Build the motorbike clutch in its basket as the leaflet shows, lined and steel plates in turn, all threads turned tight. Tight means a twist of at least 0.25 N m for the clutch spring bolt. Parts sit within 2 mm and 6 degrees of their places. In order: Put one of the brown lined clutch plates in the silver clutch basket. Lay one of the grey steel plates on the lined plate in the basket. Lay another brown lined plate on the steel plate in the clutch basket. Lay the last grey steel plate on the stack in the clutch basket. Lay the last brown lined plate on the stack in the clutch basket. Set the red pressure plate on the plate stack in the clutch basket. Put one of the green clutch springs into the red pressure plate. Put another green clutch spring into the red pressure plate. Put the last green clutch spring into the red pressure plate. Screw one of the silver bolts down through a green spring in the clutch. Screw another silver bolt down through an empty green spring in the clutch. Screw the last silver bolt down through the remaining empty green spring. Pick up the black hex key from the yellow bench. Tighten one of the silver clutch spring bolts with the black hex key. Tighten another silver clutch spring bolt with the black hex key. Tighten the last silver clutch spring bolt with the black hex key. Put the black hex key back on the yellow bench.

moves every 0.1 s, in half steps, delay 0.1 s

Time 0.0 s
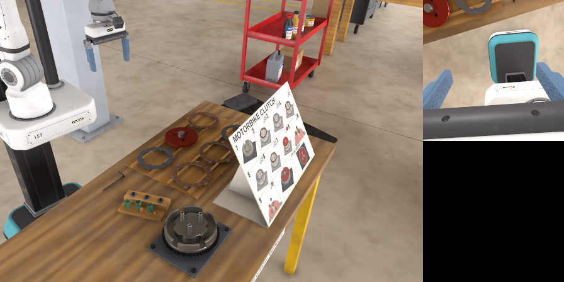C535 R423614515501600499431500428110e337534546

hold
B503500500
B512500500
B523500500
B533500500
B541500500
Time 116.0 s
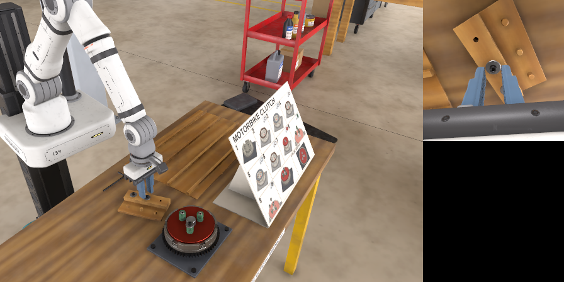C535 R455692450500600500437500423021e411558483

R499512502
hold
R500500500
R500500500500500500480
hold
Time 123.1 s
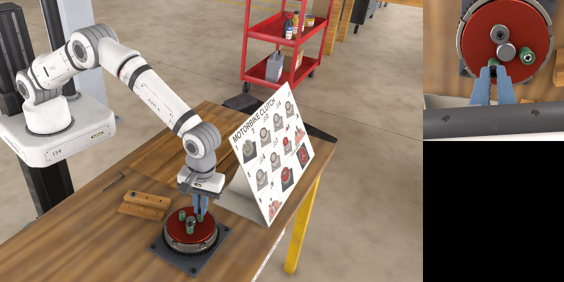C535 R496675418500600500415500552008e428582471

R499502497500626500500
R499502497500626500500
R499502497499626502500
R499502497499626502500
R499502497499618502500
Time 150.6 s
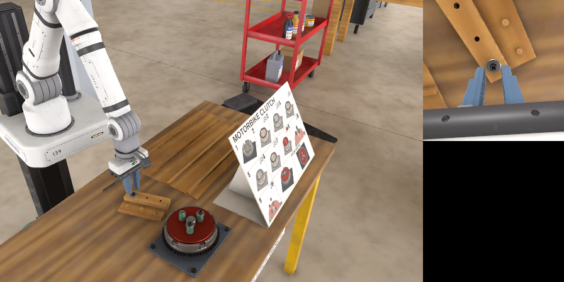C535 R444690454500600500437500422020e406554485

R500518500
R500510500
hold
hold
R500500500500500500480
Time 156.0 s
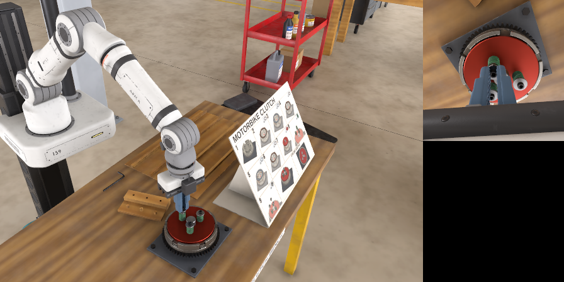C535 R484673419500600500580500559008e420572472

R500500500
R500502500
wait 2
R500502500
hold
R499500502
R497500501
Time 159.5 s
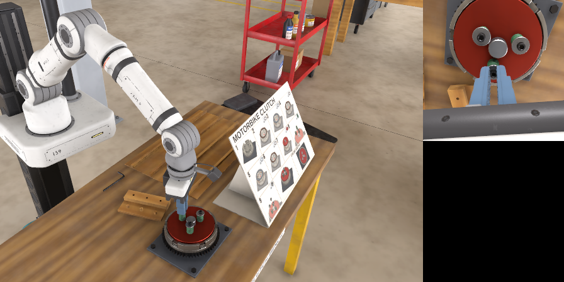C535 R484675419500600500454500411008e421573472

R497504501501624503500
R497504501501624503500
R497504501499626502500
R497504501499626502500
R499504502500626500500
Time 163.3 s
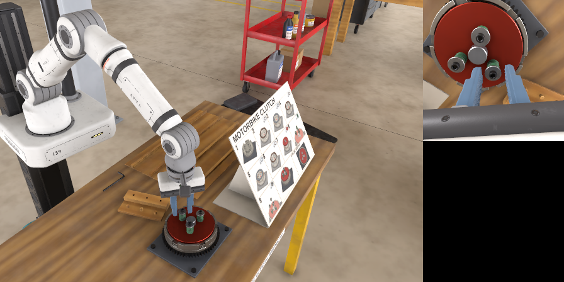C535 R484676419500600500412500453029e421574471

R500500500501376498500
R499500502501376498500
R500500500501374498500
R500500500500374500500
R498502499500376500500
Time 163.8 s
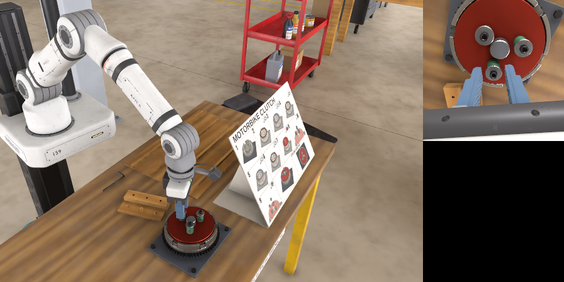C535 R484676419500600500505500400029e421574471

R500500500500376500500
R500500500501376498500
R500500500501376498500
R499502502501378498471
R499500502500416500500
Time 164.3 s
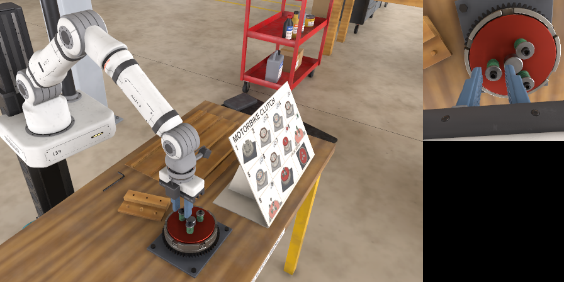C535 R484676419500600500592500460029e421574471

R500498500500464500500
hold
R498500499
hold
R498500499500504500500
R498500499500540500500
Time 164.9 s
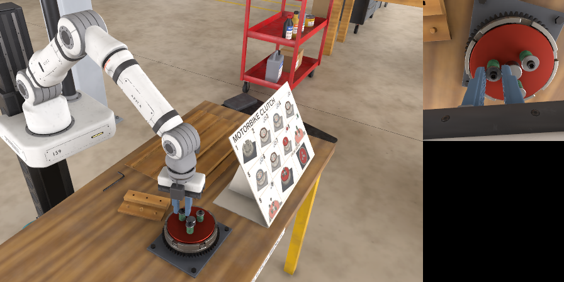C535 R484676419500600500597500475020e421574471

R498500499500588500500
R498500499499616502500
R498500499499624502500
R498500499499626502500
R498500499499626502500
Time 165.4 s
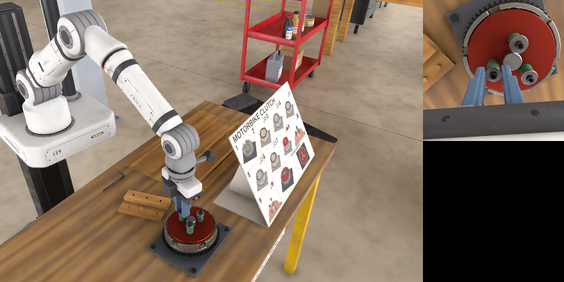C535 R484676419500600500545500411020e421574471

R498500499499624502500
R498500499499624502500
R498500499499624502500
R497500501499624502500
R497500501499626502500
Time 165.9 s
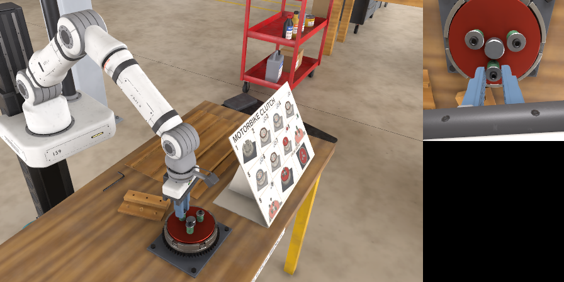C535 R484676419500600500439500421020e421574471

R497500501499626502500
R497500501501624503500
R497500501501624503500
R497500501499624502500
R499500502499624502500
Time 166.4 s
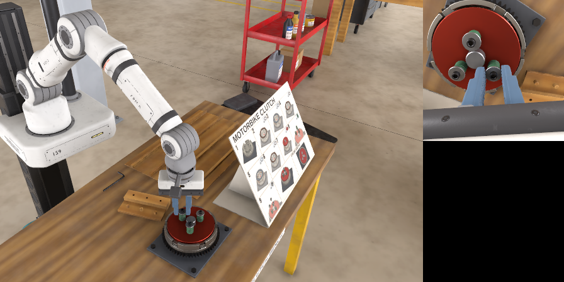C535 R484676419501600500402501521020e421574471

R499500502499624502500
R500500500501626503500
R500500500501626503500
R500500500500624500500
R500500500500624500500
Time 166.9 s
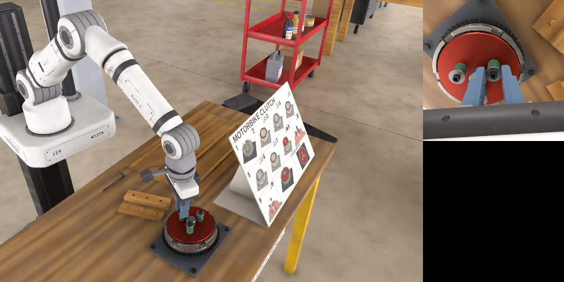C535 R484676419500600500477500597020e421574471

R500500500499622502500
R500500500499584502500
R500500500500536500500
hold
hold
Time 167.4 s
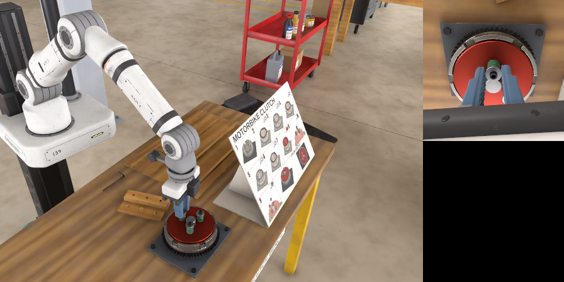C535 R484677419500600500546500589020e421574471

R500500500500500500510
R500500500500500500509
hold
hold
R498500499500482500500
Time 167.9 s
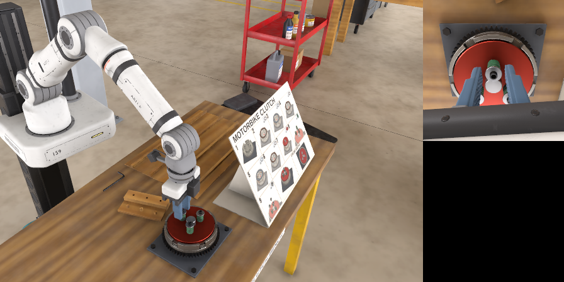C535 R484677419500600500546500589029e421574471

R498500499500436500500
R500500500500396500500
R501498503501378498500
R499498502501376498500
R498500499501376498500
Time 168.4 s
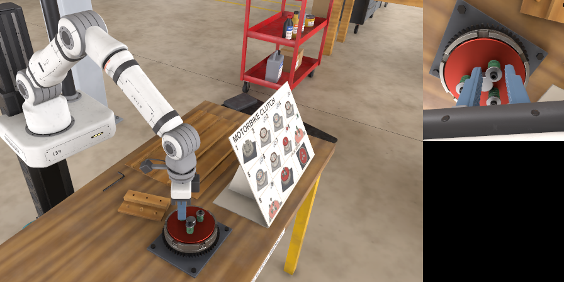C535 R484677419500600500474500597029e421574471

R500500500501374498500
R500500500501374498500
R500498500501376498500
R500500500500376500500
R500500500500376500500
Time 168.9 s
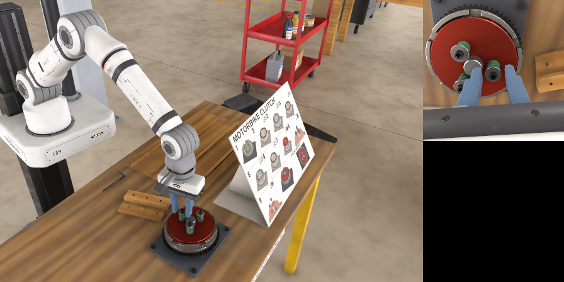C535 R484676419500600500402500518029e421574471

R500500500500376500500
R500498500501376498500
R500500500501374498500
R499500502501374498500
R497500501500376500500
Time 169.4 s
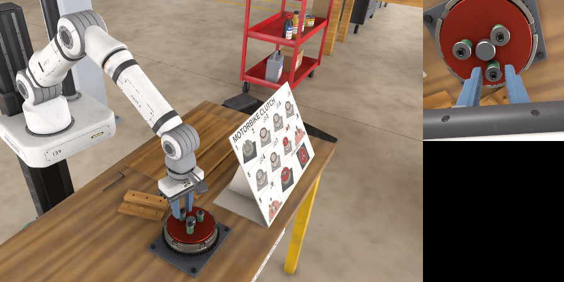C535 R484677419500600500441500419029e421574471

R498498499500376500500
R500498500500376500500
R500500500501376498500
R500500500501376498500
R500500500501376498500
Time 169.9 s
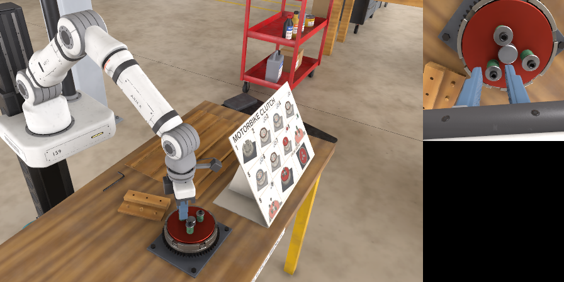C535 R484677419500600500547500412029e421574471

R500500500500374500500
R500500500500394500471
R500498500500440500500
hold
hold
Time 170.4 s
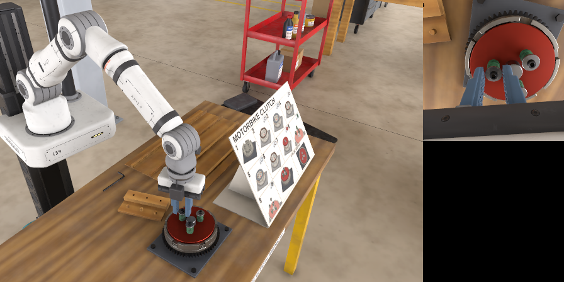C535 R484677419499600500597501475021e421574471

R499498502500518500500
R499498502500564500500
R499498502500606500500
R499500502500622500500
R499500502499624502500
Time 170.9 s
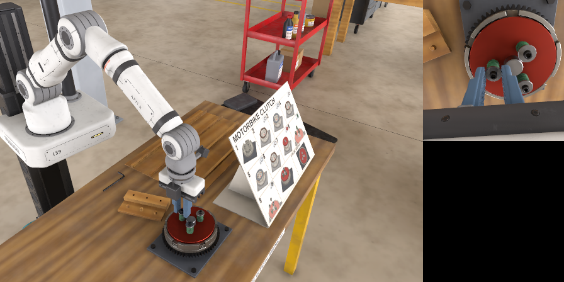C535 R484677419500600500572500430021e421574471

R500500500499624502500
R500500500499624502500
R500500500499626502500
R500500500499626502500
R500500500499624502500
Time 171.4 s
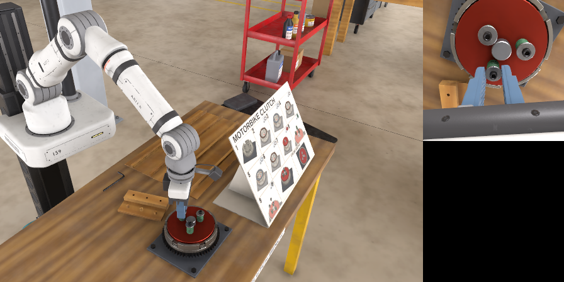C535 R484677419500600500468500405021e421574471

R500500500497624501500
R500500500497624501500
R500500500497624501500
R498500499499626502500
R498500499499626502500
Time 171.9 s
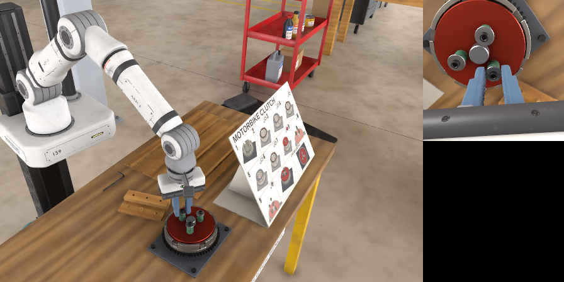C535 R484677419500600500401500487021e421574471

R498500499499624502500
R498500499499624502500
R498500499499624502500
R498500499501626503500
R498500499501626503500
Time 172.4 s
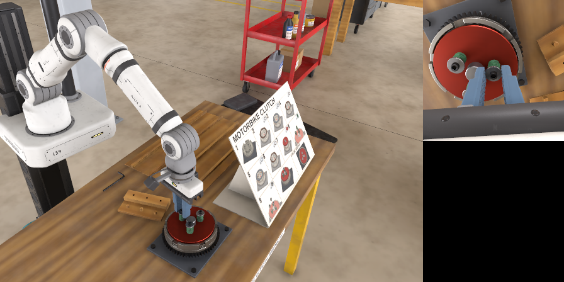C535 R484677419500600500445500584021e421574471

R498500499499624502500
R498500499499624502500
R498500499499606502500
R497500501500560500500
R497500501500520500500
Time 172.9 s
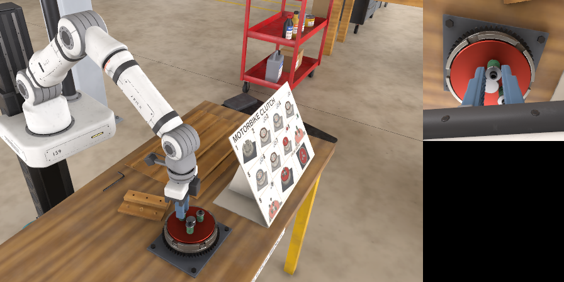C535 R484677419500600500543500590021e421574471

hold
hold
R497500501499498502510
R497500501499498502509
hold
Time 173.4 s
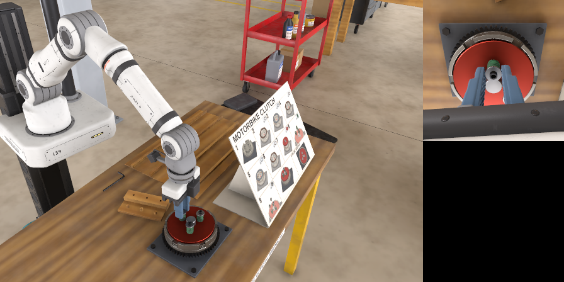C535 R484677419500600500546500589025e421574471

R500498500
R500498500500482500500
R500498500501436498500
R500500500501394498500
R500500500501378498500
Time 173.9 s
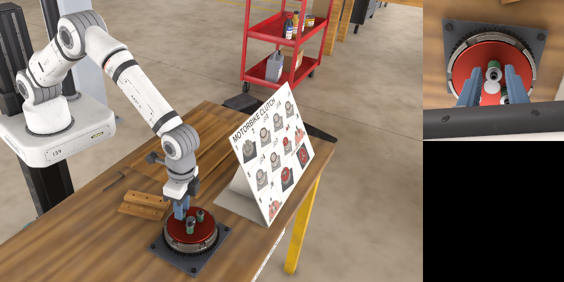C535 R484677419500600500518500598030e421574471

R500500500500376500500
R500498500500376500500
R500498500500376500500
R500500500501376498500
R500500500501374498500
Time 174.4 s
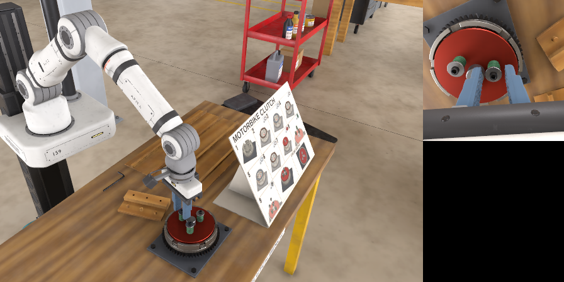C535 R484677419500600500419500559030e421574471

R499500502501374498500
R499498502500376500500
R500498500500376500500
R500498500500376500500
R500500500500376500500
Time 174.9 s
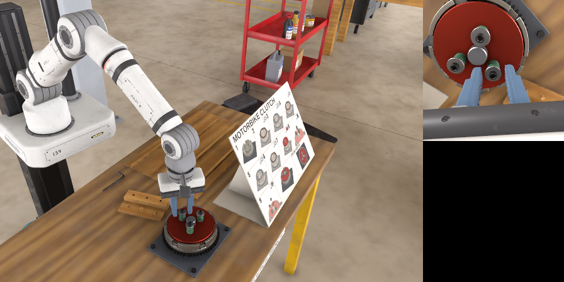C535 R484677419500600500412500453030e421574471

R500500500500376500500
R500500500503374499500
R500500500503374499500
R498498499501376498500
R500498500498376499500
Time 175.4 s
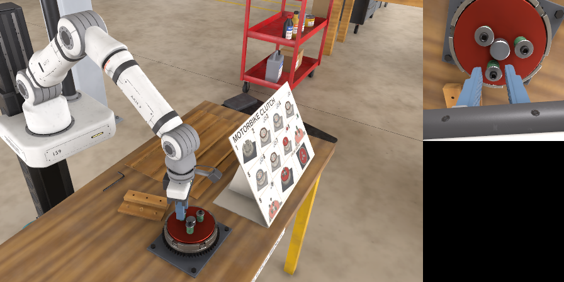C535 R484677419500600501505501400030e421574471

R500498500498376499500
R500500500501376498500
R500500500501376498500
R500500500500394500471
R499498502500440500500
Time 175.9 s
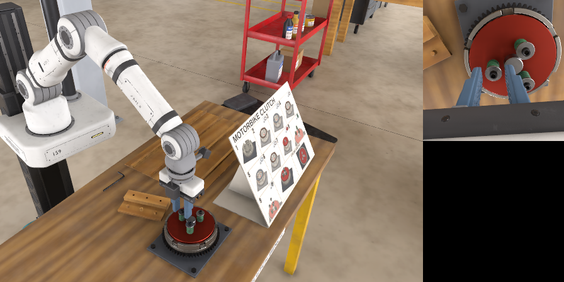C535 R484677419500600500592500460030e421574471

R499500502500480500500
hold
R498500499
hold
R498500499500518500500
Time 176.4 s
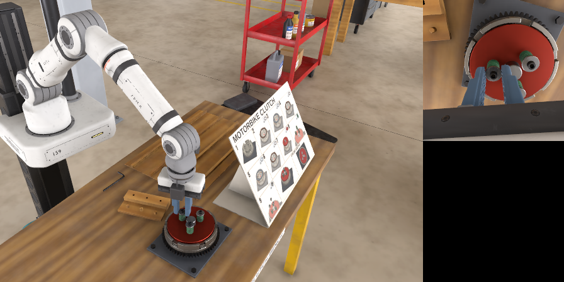C535 R484677419500600500597500476020e421574471

R498500499500564500500
R498500499500606500500
R498500499499624502500
R498500499499626502500
R498500499499624502500
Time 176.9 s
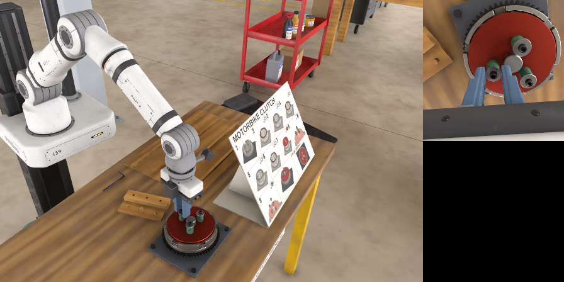C535 R484677419500600500555500416020e421574471

R498500499499624502500
R498500499499624502500
R498500499499626502500
R498500499500626500500
R497500501500624500500
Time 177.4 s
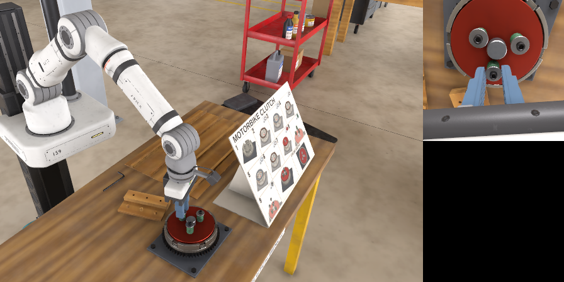C535 R484677419500600500448500415020e421574471

R497500501499624502500
R497500501501624503500
R497500501501624503500
R497500501499626502500
R497500501499626502500
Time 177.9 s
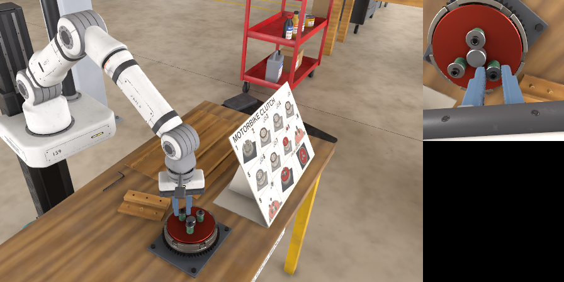C535 R484677419500600500400500510020e421574471

R500500500499624502500
R500500500501624503500
R500500500501624503500
R500500500499624502500
R500500500499624502500
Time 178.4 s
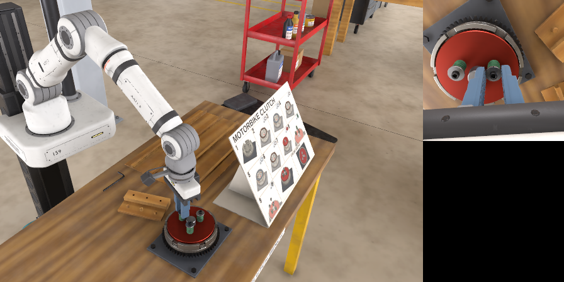C535 R484677419500600500466500594020e421574471

R500500500499626502500
R500500500500606500500
R500500500500560500500
hold
hold
